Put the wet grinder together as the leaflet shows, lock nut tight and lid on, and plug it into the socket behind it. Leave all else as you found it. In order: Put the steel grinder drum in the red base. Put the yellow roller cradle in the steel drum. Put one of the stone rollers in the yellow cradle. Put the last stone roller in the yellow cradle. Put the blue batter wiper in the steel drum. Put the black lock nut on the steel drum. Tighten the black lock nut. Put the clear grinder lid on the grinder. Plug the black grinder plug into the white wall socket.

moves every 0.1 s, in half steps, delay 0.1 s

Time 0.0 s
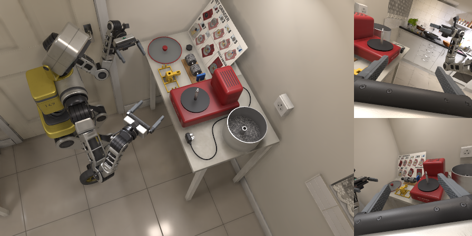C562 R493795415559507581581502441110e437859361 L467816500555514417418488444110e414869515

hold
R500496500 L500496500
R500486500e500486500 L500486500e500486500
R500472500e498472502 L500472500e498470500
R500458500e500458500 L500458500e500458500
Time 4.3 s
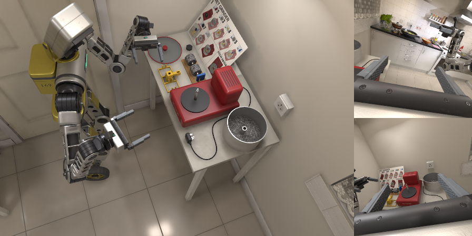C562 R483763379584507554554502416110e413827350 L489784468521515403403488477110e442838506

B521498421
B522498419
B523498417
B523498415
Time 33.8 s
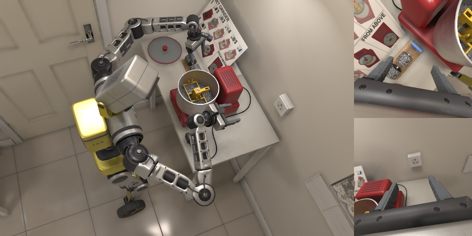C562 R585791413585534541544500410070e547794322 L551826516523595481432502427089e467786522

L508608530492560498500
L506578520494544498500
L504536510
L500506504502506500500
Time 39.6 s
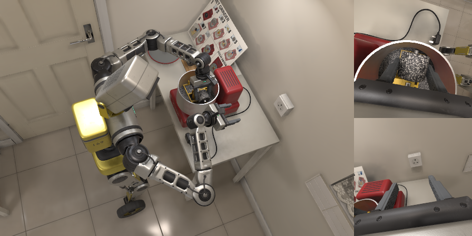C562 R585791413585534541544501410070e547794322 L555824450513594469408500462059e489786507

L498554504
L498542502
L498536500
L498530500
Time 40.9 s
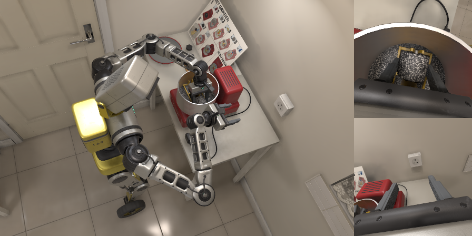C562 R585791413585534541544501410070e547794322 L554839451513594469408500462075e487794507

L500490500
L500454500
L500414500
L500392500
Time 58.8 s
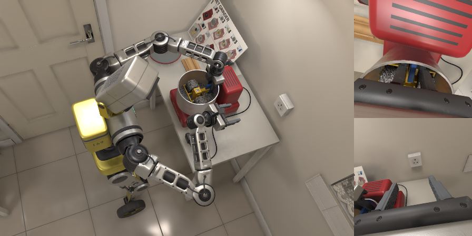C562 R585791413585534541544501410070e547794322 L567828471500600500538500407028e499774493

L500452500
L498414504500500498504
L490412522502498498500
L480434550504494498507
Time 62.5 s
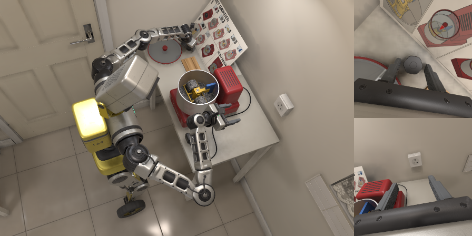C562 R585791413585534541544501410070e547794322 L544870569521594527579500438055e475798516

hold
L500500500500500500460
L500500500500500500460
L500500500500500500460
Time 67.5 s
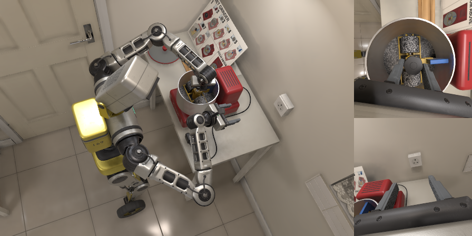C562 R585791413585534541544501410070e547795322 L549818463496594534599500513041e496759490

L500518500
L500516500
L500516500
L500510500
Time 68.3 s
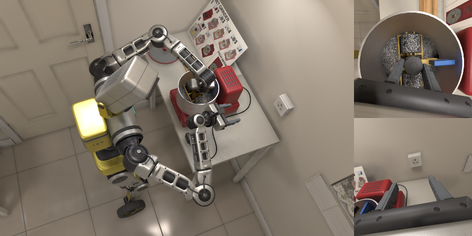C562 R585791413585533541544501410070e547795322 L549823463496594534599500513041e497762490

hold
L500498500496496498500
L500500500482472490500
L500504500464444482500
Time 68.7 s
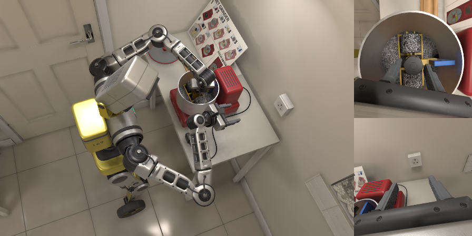C562 R585791413585534541544501410070e547795322 L549823463496595532599499516052e497762491

L500506500456430482500
L500504500458432486500
L500500498472456494500
L500500500488484498460
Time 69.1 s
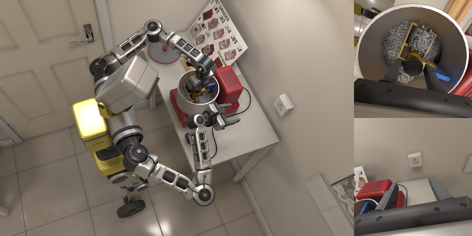C562 R585791414585534541544501410070e547795322 L549824463499600505583498556052e491766501

L502500500498498500460
L500500500500502500490
L500500500500500500490
L500500500500500500490
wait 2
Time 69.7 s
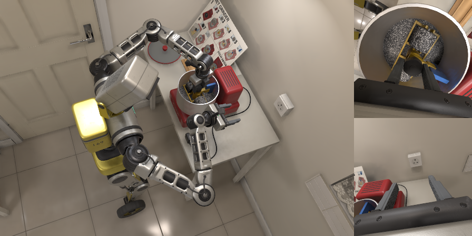C562 R585791413585534541544501410070e547795322 L549824463500600500578500562041e489766503

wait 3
L500500500500546500500
L500500500500594500500
L500500500500612500500
L500500500500612498500
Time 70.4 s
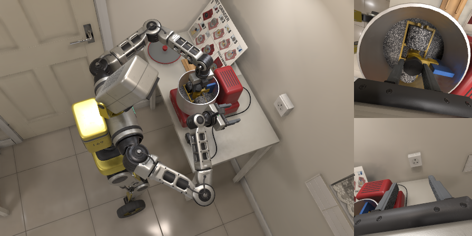C562 R585791413585534541544501410070e547795322 L549824463499600500594501533041e490767503

L500500500500614498500
L502500500500614500500
L502500500500614500500
L502500500498614498500
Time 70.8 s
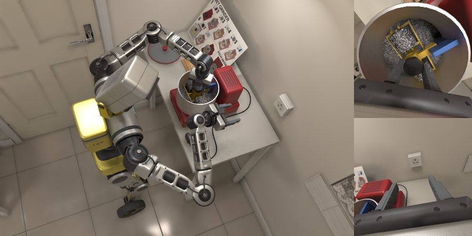C562 R585791413585534541544501410070e547795322 L549824463499600500588501453041e490770504

L502500500498614500500
L502500500498614500500e500500500
L502500498498614498500
L502500498498614498500
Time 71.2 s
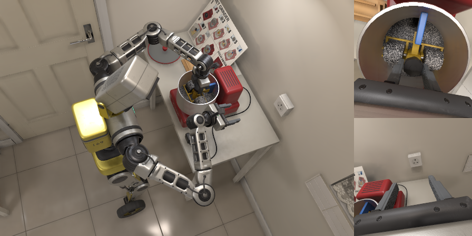C562 R585791413585533541544501410070e547794322 L549824463499600500525501403041e490771504

L502500498498614500500
L502500498498614500500
L502500498498614500500
L502500498498614500500
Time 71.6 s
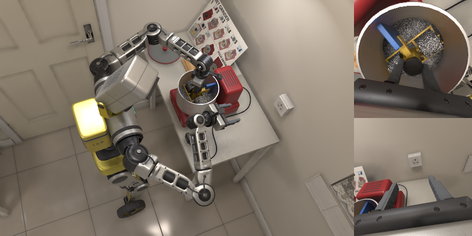C562 R585791413585534541544501410070e547794322 L549824463500600501445500416041e490772504

L502500498498614500500
L502500498498614500500
L502500498498614502500
L500500498498614502500
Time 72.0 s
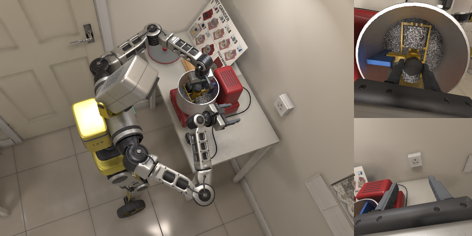C562 R585791413585534541544501410070e547794322 L549824463500600501401500484041e490774504

L500500498498614502500
L500500498500616502500
L500500498500616502500
L500500498500614502500e504498496
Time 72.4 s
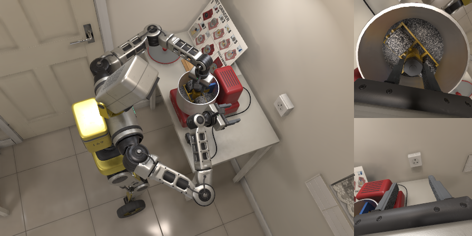C562 R585791413585534541544501410070e547794322 L549824463500600500422500563041e490776504

L500500498500614500500
L500500498500614500500
L500500498500614500500
L500500498500606500511
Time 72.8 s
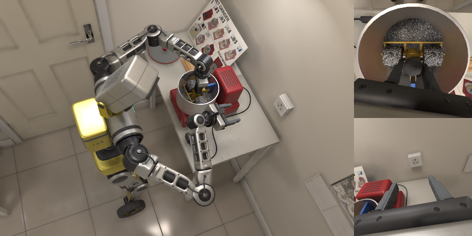C562 R585791413585534541544501410070e547794322 L549824463500600500494500600041e490776504

L500500498500568500500
hold
L500502502500504500500
L500502502500492500500
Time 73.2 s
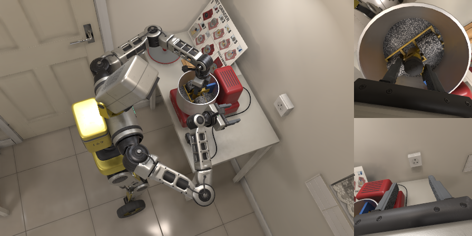C562 R585791413585534541544501410070e547794322 L549824463500600500543500590052e491777504

L500500500500454500500
L500500500500412500500
L500500500500390502500
L500500500500386502500
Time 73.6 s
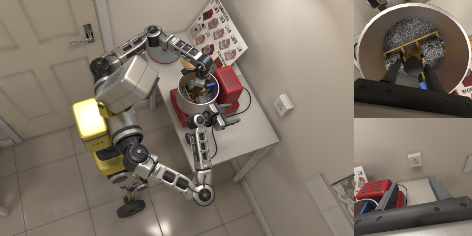C562 R585791413585534541544501410070e547794322 L549824463500600500522500597052e490777504

L500500500500384500500e496488502
L500500500502384500500
L500498500500386500500
L500500500500386500500
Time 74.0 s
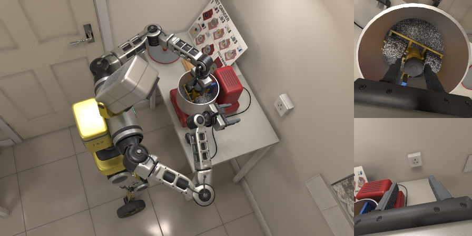C562 R585791413585534541544501410070e547794322 L549824463500600500434500575052e490775504

L500500500500386500500
L500500500500386500500
L500500500500386500500
L500500500500386500500
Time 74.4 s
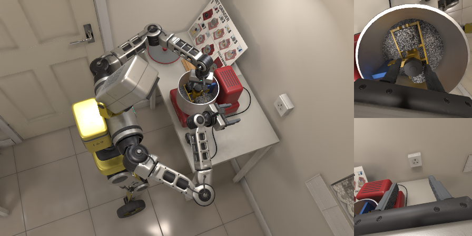C562 R585791413585534541544501410070e547794322 L549824463500600500400500502052e490774504

L500500500500386500500
L500500500500386500500
L500500500500386500500
L500500500500384500500e498488500
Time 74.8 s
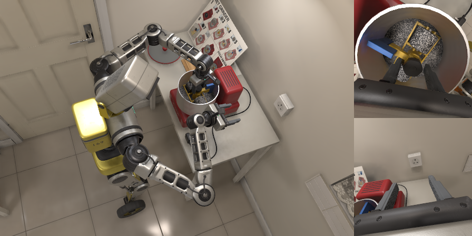C562 R585791413585534541544501410070e547794322 L549824463500600500431500427052e490774504

L500500500500384500500
L500500500500386500500
L500500500500386500500
L500500500500386500500
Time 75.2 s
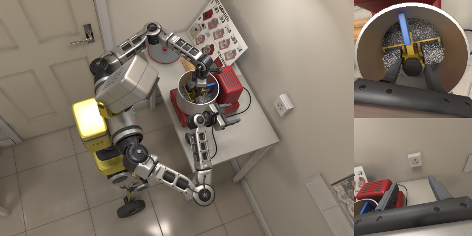C562 R585791413585534541544501410070e547794322 L549825463500600500509500400052e490772504

L500500500500386502500
L500500500500386502500
L500500500500386500500
L500500500500386500500e498486498
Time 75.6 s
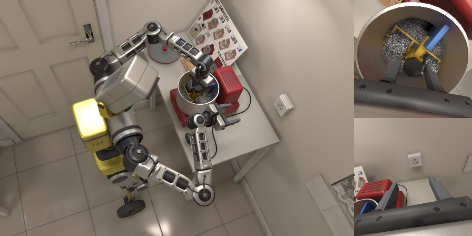C562 R585791413585534541544501410070e547794322 L549825463500600500580500440052e490770504

L500498500500386500500
L500498500500386500500
L500500500500386502500
L500502500500392502500
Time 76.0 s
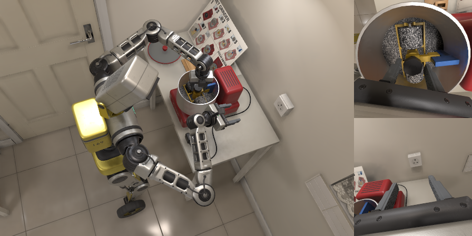C562 R585791413585534541544501410070e547795322 L549824463500600500598500518052e489768504

L500500500500432500500
L500500500500474500500
hold
L500500500500500500460
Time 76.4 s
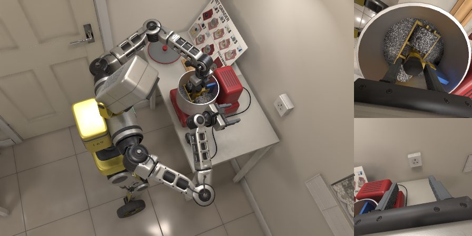C562 R585791413585533541544501410070e547795322 L549824463500600500576500565052e489767503

L500500500500502500460
L500500500500502500460
hold
hold
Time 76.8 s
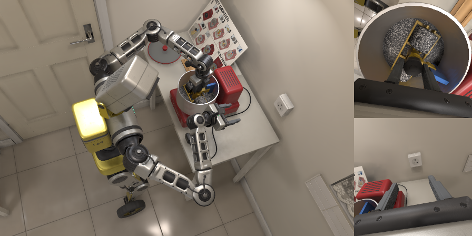C562 R585791413585534541544501410070e547795322 L549824463500600500577500564041e490767503

hold
L500500500500546500500
L500500500500592500500
L500500500500612500500
L500500500500614500500
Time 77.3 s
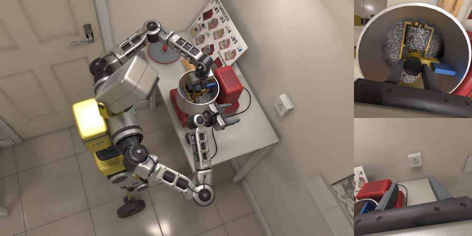C562 R585791413585534541544501410070e547795322 L549824463499600500596501527041e490768503

L500500500500614498500
L500500500500614498500
L502500500500614500500
L502500500500616500500
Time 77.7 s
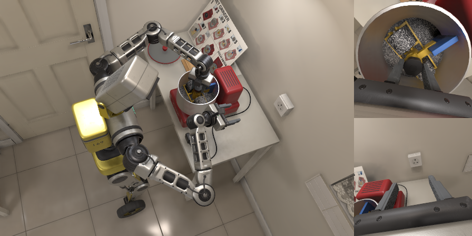C562 R585791413585534541544501410070e547795322 L549825463500600500590500456041e490770504

L502500500498616498500e500502502
L502500500498614500500
L502500500498614500500
L504500500498614500500
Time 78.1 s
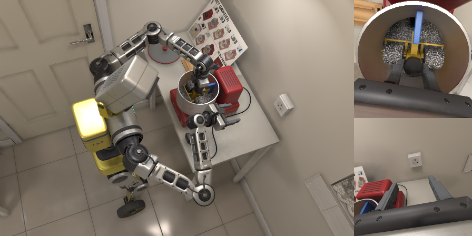C562 R585791413585534541544501410070e547794322 L549825463499600500517500401041e490771504

L504500498498614500500
L504500498498614500500
L502500498498616500500
L502500498498616500500
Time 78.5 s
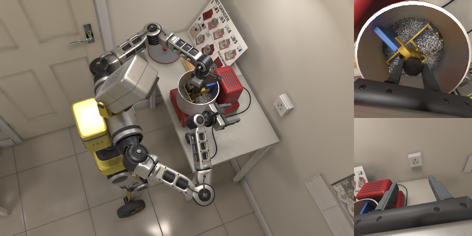C562 R585791414585534541544501410070e547794322 L549825463500600501439500421041e490773504

L502500496498614500500
L502500496498614500500
L502500496498616500500
L502500496498616502500
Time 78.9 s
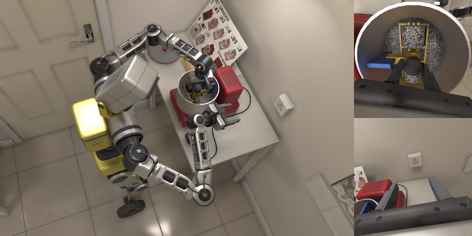C562 R585791414585534541544501410070e547794322 L549825464500600501400500493041e490775504

L500500496498614502500
L500500496498614502500
L500500496500616502500e500496498
L500500496500616502500
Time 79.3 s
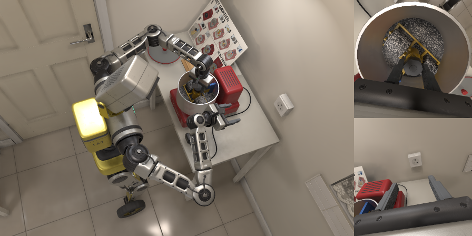C562 R585791413585534541544501410070e547794322 L549825463500600500428500569041e490776505

L500500496500616502500
L498500498500614502500
L498500498500614500500
L498500498500608500511
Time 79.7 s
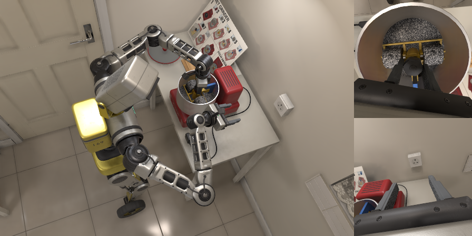C562 R585791413585534541544501410070e547795322 L549825463500600500503500600041e490776504

L498500498500568502500
L500500500500518500500
L500500500500458500500
L500500502502412500500
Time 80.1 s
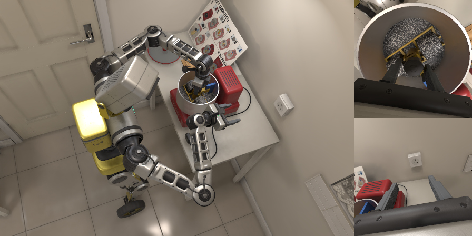C562 R585791413585534541544501410070e547795322 L549825463500600499538500593052e490777504

L500500500502390502500
L500500500500386500500
L500500500500384500500
L500500502500384500500
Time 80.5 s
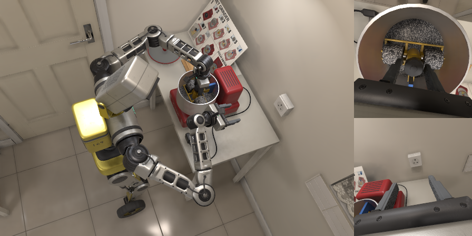C562 R585791413585534541544501410070e547795322 L549825463500600500461500592052e491776504

L500500500500386500500e500492500
L500500500500386500500
L500500500500386500500
L500500500500386500500
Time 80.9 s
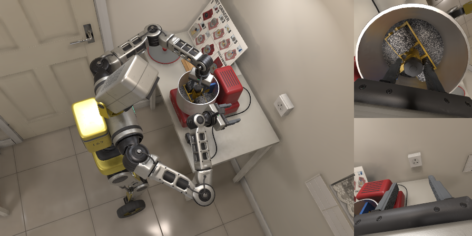C562 R585791413585534541544501410070e547794322 L549825463500600500405500532052e490775504

L500500500500386500500
L500500500500386500500e498490500
L500500500500386500500
L500498500500386500500
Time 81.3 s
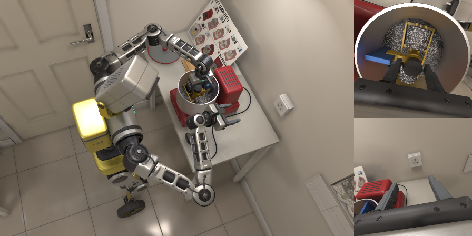C562 R585791413585534541544501410070e547794322 L549825463500600500413500452052e490774504

L500500500500386500500
L500500500500386500500
L500500500500384500500
L500500500500384500500
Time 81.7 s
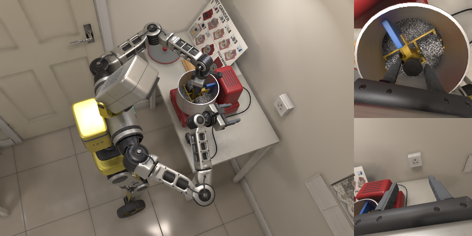C562 R585791413585534541544501410070e547794322 L549825463500600500477500403052e490773504

L500500500500386500500
L500500500500386502500e500484496
L500500500500386502500
L500500498502386500500
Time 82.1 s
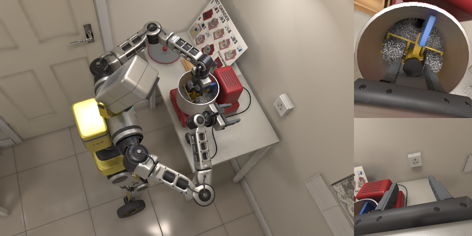C562 R585791413585534541544501410070e547794322 L549825463500600500549500413052e490771504

L500500500502386500500
L500500500500386500500
L500500500500386500500
L500500500500386500500
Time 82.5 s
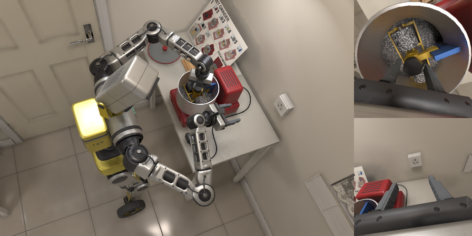C562 R585791413585534541544501410070e547795322 L549825463500600500599500488052e490769504

L500500500500386500500
L500500500500392500500
L500500500500432500500
L500500500500474500500
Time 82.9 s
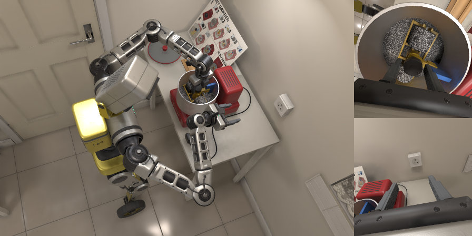C562 R585791413585534541544501410070e547795322 L549825463500600500579500561052e490767503

hold
L500500500500500500460
L500500500500502500460
L500500500500502500460
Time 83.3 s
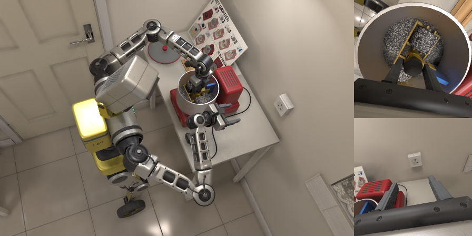C562 R585791413585534541544501410070e547795322 L549825463500600500576500565041e489767503

L500500500500500500490
L500500500500500500490
L500500500500500500490
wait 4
L500500500500546500500
L500500500500594500500
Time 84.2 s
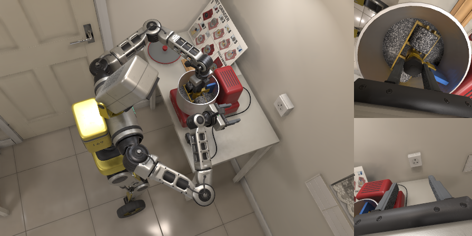C562 R585791413585534541544501410070e547795322 L549825463500600500578500562040e490767503

L500500500500614500500
L500500500500614500500
L500500500500614500500
L500500500500614500500
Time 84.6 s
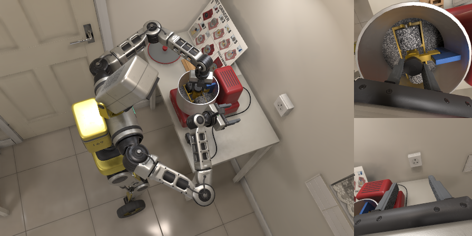C562 R585791413585534541544501410070e547795322 L549825463500600500599500486040e490769504

L502500500500614500500
L502500500500614500500
L502500500500614500500
L502500500500616500500
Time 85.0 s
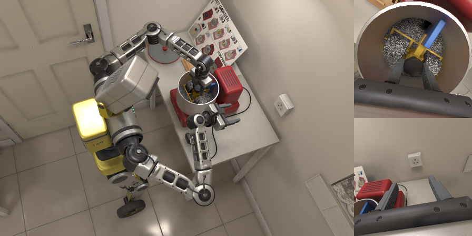C562 R585791413585533541544501410070e547795322 L549825463500600500556500417040e490771504

L502500500500616500500e500500500
L502500500500614500500
L502500498500614500500
L502500498500614500500
